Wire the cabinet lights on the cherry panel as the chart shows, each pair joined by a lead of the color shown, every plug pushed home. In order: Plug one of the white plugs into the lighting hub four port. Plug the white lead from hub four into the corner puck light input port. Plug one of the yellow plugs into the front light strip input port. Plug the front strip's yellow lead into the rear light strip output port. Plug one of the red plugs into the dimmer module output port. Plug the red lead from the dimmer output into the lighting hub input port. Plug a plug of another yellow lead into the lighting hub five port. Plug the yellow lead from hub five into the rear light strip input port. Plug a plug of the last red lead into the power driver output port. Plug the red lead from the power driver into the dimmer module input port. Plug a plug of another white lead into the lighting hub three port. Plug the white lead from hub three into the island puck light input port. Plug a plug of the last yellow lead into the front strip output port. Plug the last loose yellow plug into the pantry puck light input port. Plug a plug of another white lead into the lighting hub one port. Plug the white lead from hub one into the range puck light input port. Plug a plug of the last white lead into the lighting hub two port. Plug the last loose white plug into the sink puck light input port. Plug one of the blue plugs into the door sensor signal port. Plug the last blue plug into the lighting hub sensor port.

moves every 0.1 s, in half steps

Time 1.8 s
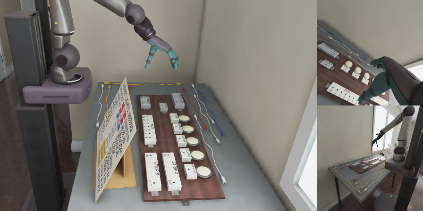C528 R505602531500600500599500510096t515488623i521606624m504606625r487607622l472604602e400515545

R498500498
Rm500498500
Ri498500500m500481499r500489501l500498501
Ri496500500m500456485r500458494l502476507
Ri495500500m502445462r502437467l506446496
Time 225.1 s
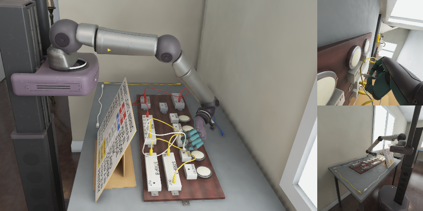C528 R530666476420551469535498406001t518534606i519556608m507544565r490542558l478541553e508572490

R470506487502500496500e500478490
R472512495
R482516502
R490512514
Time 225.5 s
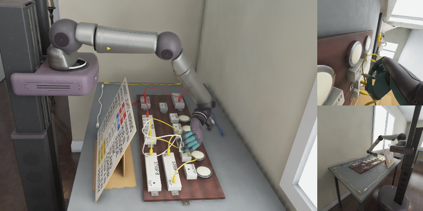C528 R527668474421552469535498406001t518534606i519556608m507544565r490542558l478541553e508570489

R493506526
R495496532
R497490528
R508490516
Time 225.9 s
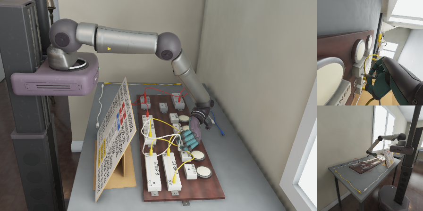C528 R526668479421552469535498406001t518534606i519556608m507544565r490542558l478541553e508570491

R520492504
R526496493
R524498483
R516500480
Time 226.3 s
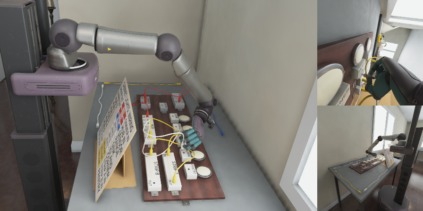C528 R530668479420552469535498406001t518534606i519556608m507544565r490542558l478541553e508572492

R508500482
R502500488
R500500494
R500504496
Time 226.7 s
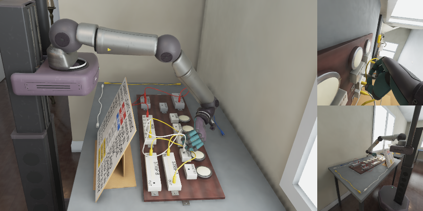C528 R531668476421552469535498406001t518534606i519556608m507544565r490542558l478541553e508573491

R498506498
R498506498
hold
hold
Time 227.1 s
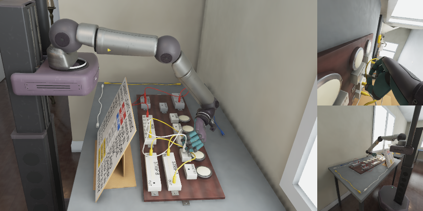C528 R531669476421552469535498406001t517534606i519556608m507544565r490542558l478541553e508573492

R498500500
hold
Rm500500501
Ri501495497
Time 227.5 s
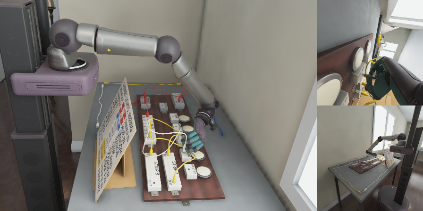C528 R531669476421552469535498406001t517534606i519556608m507544565r490542558l478541553e508573492

Rt501505498m500501500
Rt501509496i502491495
R498502500t502514493i503486492
R498504500t502520488i504482487m500500499r500501499l500500499
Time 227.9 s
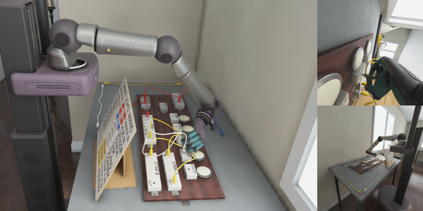C528 R531669476421552469535498406001t518535606i519556608m507545565r490542558l478541553e508574492

Rt503521487i505480485m500500498r500501498
R498506500t503523485i505478483
R496506500l500501499
R496506500t503524484
